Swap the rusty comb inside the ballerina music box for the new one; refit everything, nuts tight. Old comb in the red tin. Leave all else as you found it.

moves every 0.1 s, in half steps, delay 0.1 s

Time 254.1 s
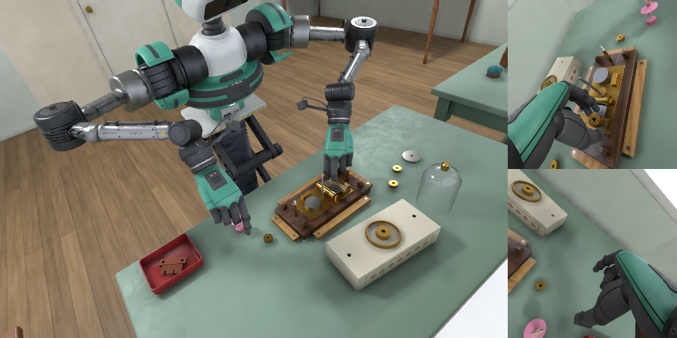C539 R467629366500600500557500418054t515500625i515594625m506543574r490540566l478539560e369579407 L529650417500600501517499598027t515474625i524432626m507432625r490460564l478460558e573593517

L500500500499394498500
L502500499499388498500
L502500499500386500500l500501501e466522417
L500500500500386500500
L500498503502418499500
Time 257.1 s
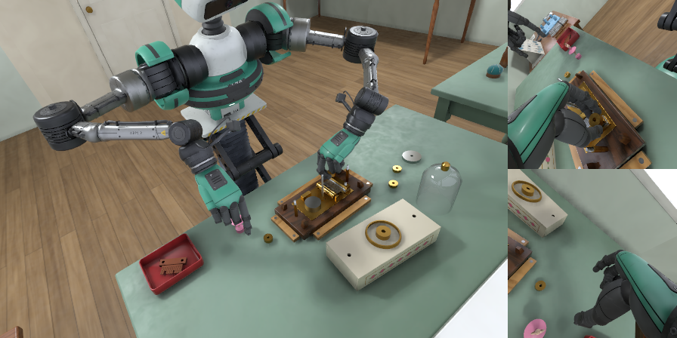C539 R467629366500600500557500418054t515500625i515594625m506543574r490540566l478539560e369579407 L530650417500600500595500530015t514469625i525439626m506438625r490458557l478458551e569596505

L496500501500610500500
L497498502502610499500e441480407
L497498502502580499500
L497498502502538499500
L497498502
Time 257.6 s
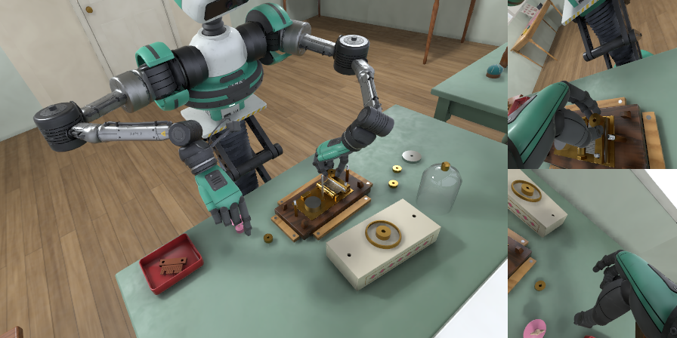C539 R467630366500600500557500418054t515500625i515594625m506543574r490540566l478539560e369579407 L529650417499600500586501449016t515470625i524440625m506439625r490458556l478458551e557595484

hold
L498498501500500500500
hold
hold
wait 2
L497498502500498497500t500490498i499505499m500503499
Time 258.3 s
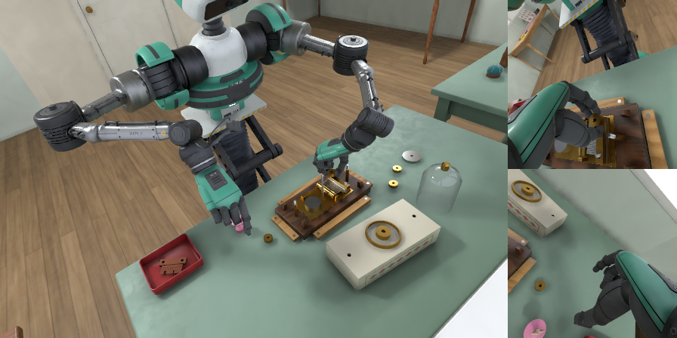C539 R467629366500600500557500418054t515500625i515594625m506543574r490540566l478539560e369579407 L529650417498600499585501448016t515470625i524439625m506439625r490458556l478458551e556595483

L497498502500496497500t500501500i500501500m500501500
L497500502502494499500i500499500m500499500
L498500501502488499500t500501500i500498500m500498500
L500500500502466499500t500500499i500497500m500497500
L501500502502442499500t500501500i500497500m500497500
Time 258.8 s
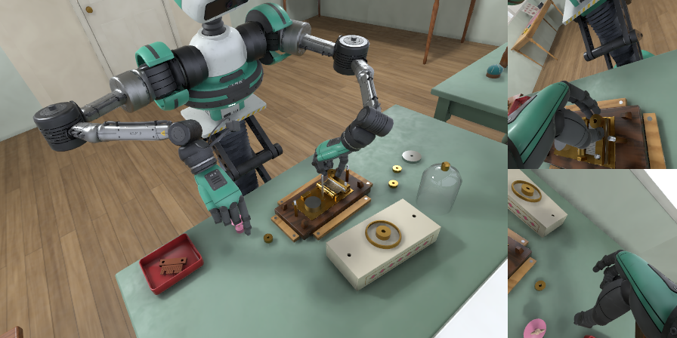C539 R467629366500600500557500418054t515500625i515594625m506543574r490540566l478539560e369579407 L529650417499600500589500455021t515474625i524438626m506437625r490458556l478458551e557595483

L501500502500416500500t500502499i500495500m500496500r500500503l500502502e550502570
L503500500499396498500r500501504l500501502
L503498500499386498500t501500499r500503504l501502505
L501498502498386501500t500499500m500499500r500501505l500500504e541486593
L501498502498394501500t500499500i499500500l500501502
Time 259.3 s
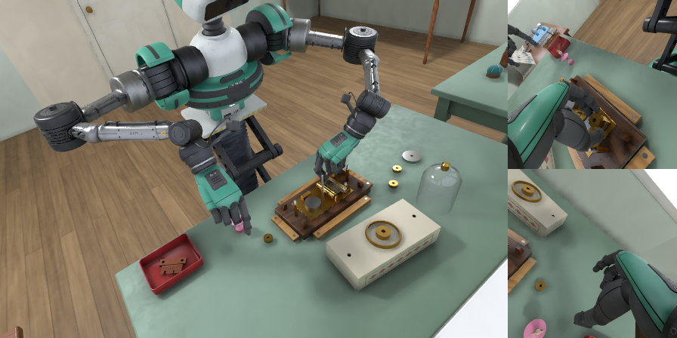C539 R467629366500600500557500418054t515500625i515594625m506543574r490540566l478539560e369579407 L529651417501600501593499536027t515475624i524433626m506433625r490460560l479460555e568596501

L500498500498404501500r500500504l500500502
L500500500497410500500r500500502
L500500500499412498500r500500502
L500498500500414500500l500500502
L498498501500412500500r500500501
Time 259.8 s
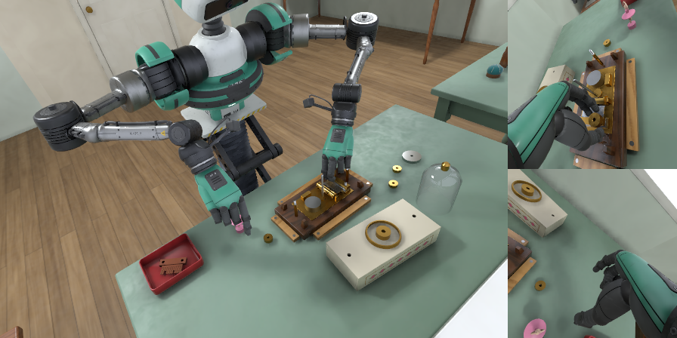C539 R467629366500600500557500418054t515500625i515594625m506543574r490540566l478539560e369579407 L529651417501600500535499594027t515475624i523433626m506432625r490460565l478460558e573590515

L500498500498408501500l501500501
L502498499497400500500l501501501
L502500499499392498500
L500500500500386500500e469518419
L500500500502384499500
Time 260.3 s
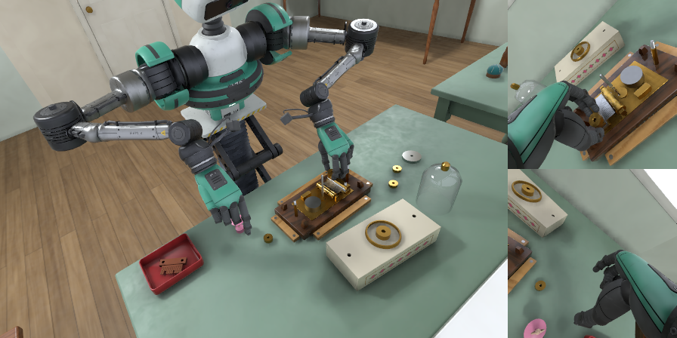C539 R467629366500600500557500418054t515500625i515594625m506543574r490540566l478539560e369579407 L529651417499600499450500587027t515475624i523433626m506432625r490460566l479461560e571593509

L500498500500406497500
L498500501502448499500
hold
hold
hold
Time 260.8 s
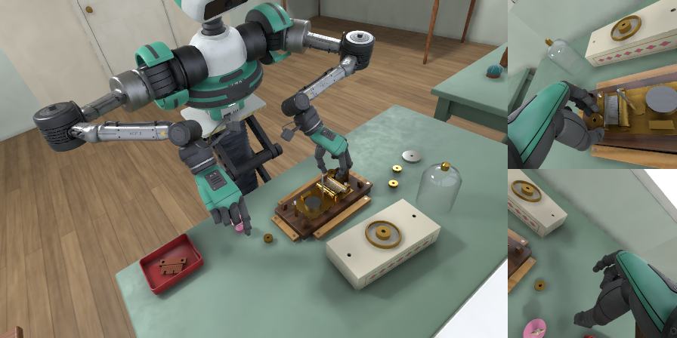C539 R467629366500600500557500418054t515500625i515594625m506543574r490540566l478539560e369579407 L530651417500600499413500549027t515475624i523433626m506432625r490460566l479461560e564597495

hold
L500498500502502499500t500498500i500503500m500502500
L500498500502504499500t500495500i500506500m500505500
L500500500500504500500i500506500
L500500500500504500500t500496500i500506499m500505500
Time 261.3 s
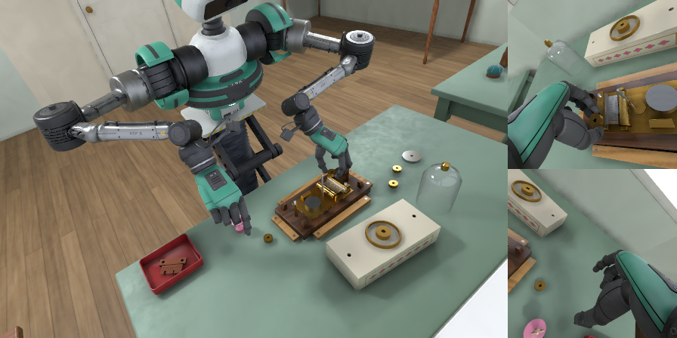C539 R467629366500600500557500418054t515500625i515594625m506543574r490540566l478539560e369579407 L530650417500600500414500550021t515472624i523436626m506436625r490460566l479461560e564596495

L501500502500506500500t500501500i500501499m500505500
L501500502500512500500t500494499i500504499m500502499l500500499
L500500500500546500500t501487496i499507498m500504497r500500497l500500498e523484535
L500500500500584500500l501500497
L500500500500604500500t501487496m499505498r500500497
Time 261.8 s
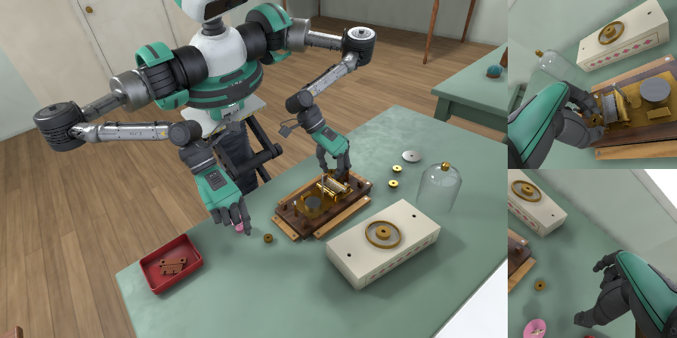C539 R467630366500600500557500418054t515500625i515594625m506543574r490540566l478539560e369579407 L530651417500600501428500569017t515471624i524439625m507438625r490460564l479461558e566595498

L500498500498608501500t501486496i499507498r500500497l501499497e529480580
L500498500498604501500t501484496i498508498m500506498r500500497
L498500501500600500500t501484495i498509497m500507497r500500497l500500498e514474544
L498500501501594502500r500500497l500500498
L499498498500586503500l500500498
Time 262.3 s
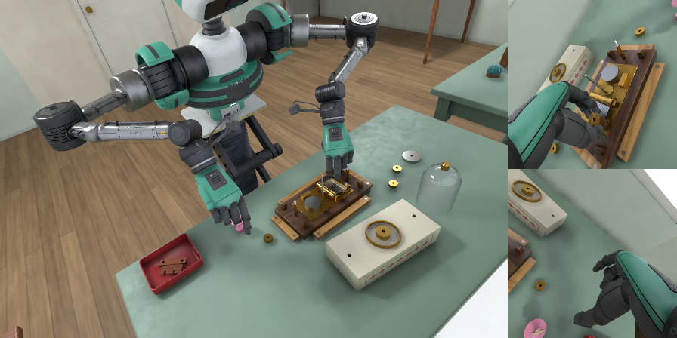C539 R467629366500600500557500418054t515500625i515594625m506543574r490540566l478539560e369579407 L529651417501600501512499599016t516469624i524438626m506438625r490460560l479461555e573590515

L499498498500584503500
L498498501498586501500t500484495r500499498l500499498
L497498500498588501500
L497498500500592500500e483520448
L498498501500602500500r499499499l500499499
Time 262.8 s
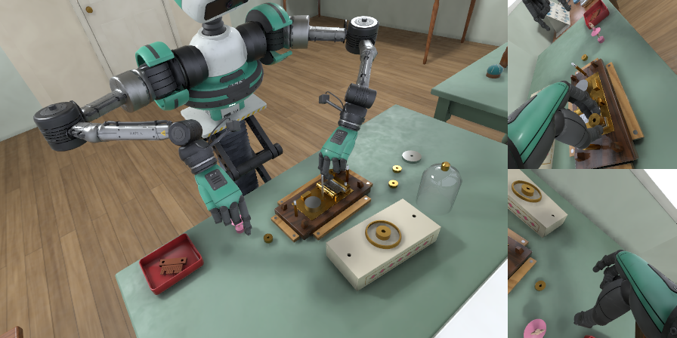C539 R467629366500600500557500418054t515500625i515594625m506543574r490540566l478539560e369579407 L529651417500600500572500569016t515470624i523439625m506438625r491459557l479460552e572592512

L498498501500608500500
L496498501501610502500e454510410
L496498501500610500500m500506498r500498499
L496498501500610500500e440484408
L496498501502582499500
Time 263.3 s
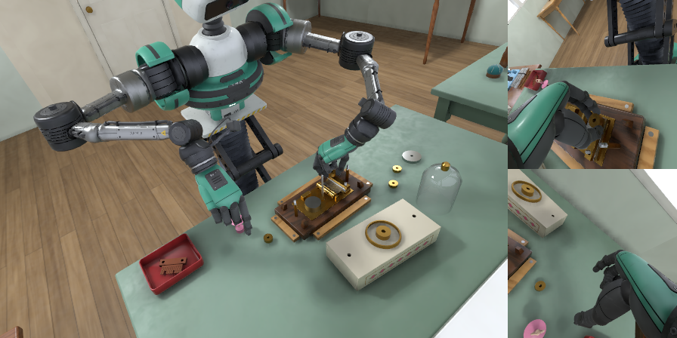C539 R467629366500600500557500418054t515500625i515594625m506543574r490540566l478539560e369579407 L529651417499600499596501473016t515470624i523439625m506439625r490457556l478459551e562595491

L496498501502540499500
L497498502
hold
L498498501500500500500
hold
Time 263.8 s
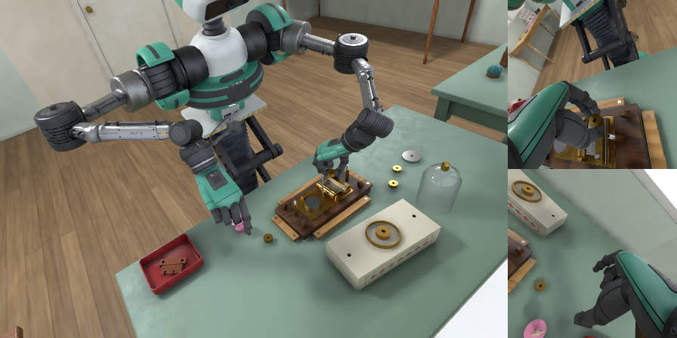C539 R467629366500600500557500418054t515500625i515594625m506543574r490540566l478539560e369579407 L529651417499600500586501448016t515471624i523440625m506439625r490457556l478459551e556593482

hold
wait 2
L498498501500498497500t500491498i499504499m500503499
L497498502499496496500t500499500i500501500m500501500
L497498502500494497500t500501500i500499500m500499500
L498498501500488497500t500501500i500498500m500498500
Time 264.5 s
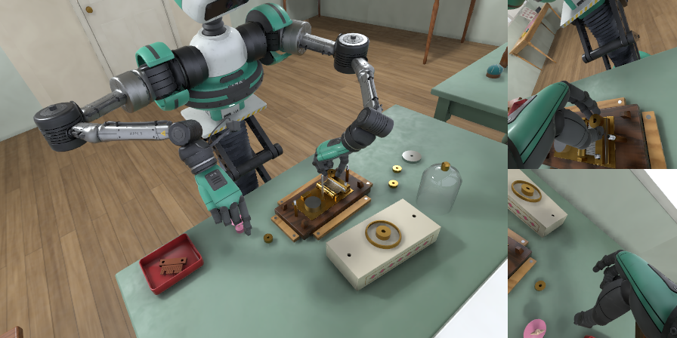C539 R467629366500600500557500418054t515500625i515594625m506543574r490540566l478539560e369579407 L529651417499600500586501449018t515472625i523439625m506439625r490457556l478459551e557593483

L500500500500466497500t500501500i500497500m500497500
L502500499499442498500t500501499i500497500m500497500
L503500500500416500500t500501499m500497500e548500569
L503500500500398500500i500498500
L501500502500388500500t500499500i500497500m500498500r500501502l501502503
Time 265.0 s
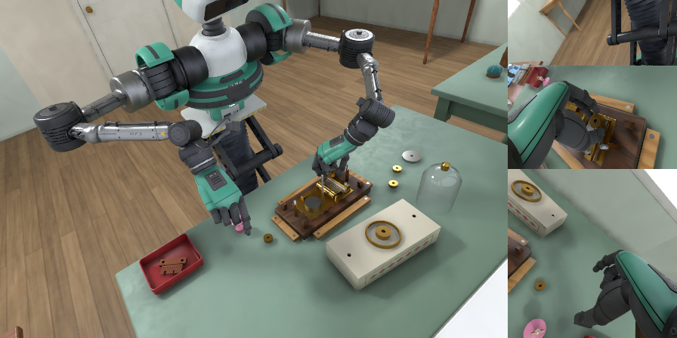C539 R467630366500600500557500418054t515500625i515594625m506543574r490540566l478539560e369579407 L529651417500600500600500496025t515475624i524436625m506435625r490457556l478459551e563594491

L501498502498386501500r500502506l500502505e541482593
L501498502498394501500i500498500m500499500r500502504l500501504
L500498500497404500500r500502506l500500502
L500500500499412498500r500501505l501500502
L500498500500416500500
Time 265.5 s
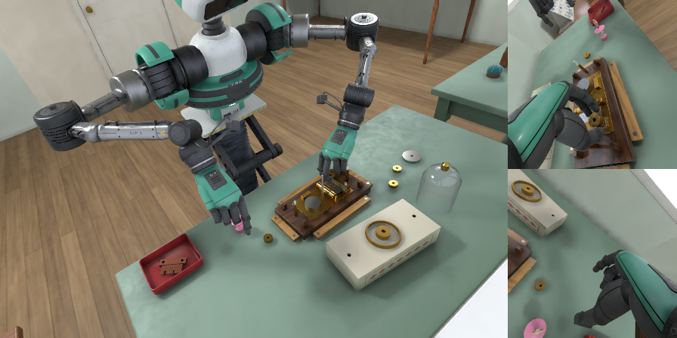C539 R467629366500600500557500418054t515500625i515594625m506543574r490540566l478539560e369579407 L529651417501600500563500578026t515474624i524433625m506433625r490460562l478460555e572589512

L498498501498418501500r500500502l500500502
L498500501498416501500m500499500r500500501l500500502
L500500500500412500500r500500501
L502498499499406498500l500500502
L502498499499396498500
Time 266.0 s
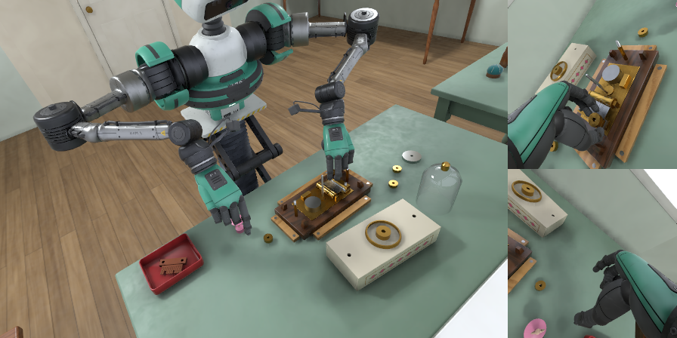C539 R467629366500600500557500418054t515500625i515594625m506543574r490540566l478539560e369579407 L529651417500600500492499600026t515474624i524433625m506432625r490460566l479461559e573587514

L502498499499388498500e475512422
L500500500500386500500
L500500500502396499500
L498498501502434499500
L500500503
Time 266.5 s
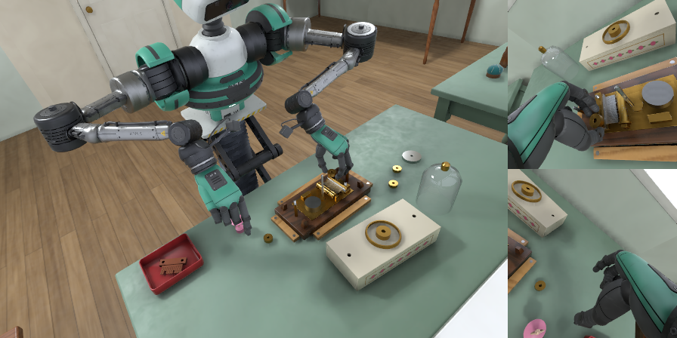C539 R467629366500600500557500418054t515500625i515594625m506543574r490540566l478539560e369579407 L530650417500600499419500559026t515474624i524433625m506432625r490460566l478461560e566591496

hold
hold
hold
hold
hold
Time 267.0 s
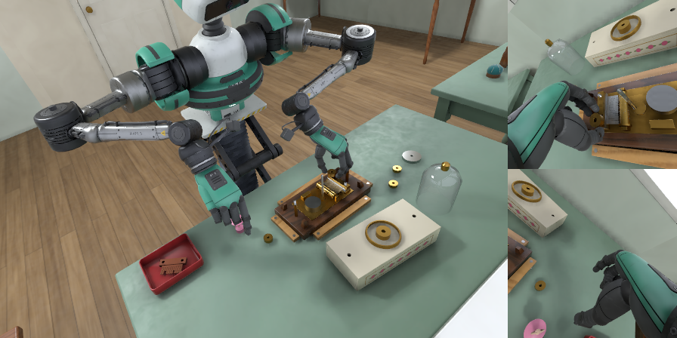C539 R467629366500600500557500418054t515500625i515594625m506543574r490540566l478539560e369579407 L530650417500600500413500549026t515474624i524433625m506432625r490460566l478461560e565592494

L501502502
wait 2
Li500501500
L500500500t500496500i500505500m500504500
L500500500500502500500
L500500500500504500500i500505500m500504500
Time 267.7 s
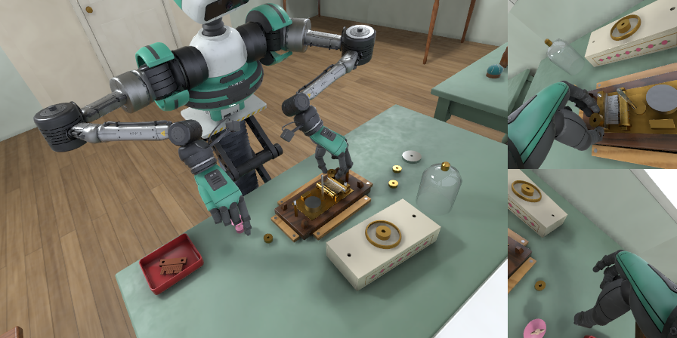C539 R467629366500600500557500418054t515500625i515594625m506543574r490540566l478539560e369579407 L530651417500600500413500549022t515472624i524435625m506434625r490460566l478461560e565592494

L500498500500506500500t499502500i500505500m500504500
L500498500500506500500i500501500m500504500
L500500500500512500500m500504500e506490508
L500500500500546500500t500496500i499504499m500501500
L500498500500584500500t501489498i499507498m500503498r500500498l501500498
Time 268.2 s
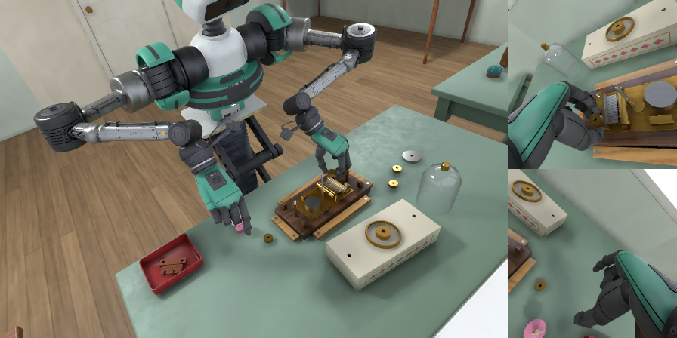C539 R467629366500600500557500418054t515500625i515594625m506543574r490540566l478539560e369579407 L530651417500600500418500558020t515474624i524438626m506439625r490460566l478461560e565591495

L500500500500604500500t501485496i499508497m500505497r500500497e536482582
L501500502500608500500t501485495i499509497r500500497l501500497
L498498501498604501500t501484495m500506497r500500497
L498498501500598503500i498511497r500500497l501500498e512476541
L498498501501592502500t500485496r500500497l500500498
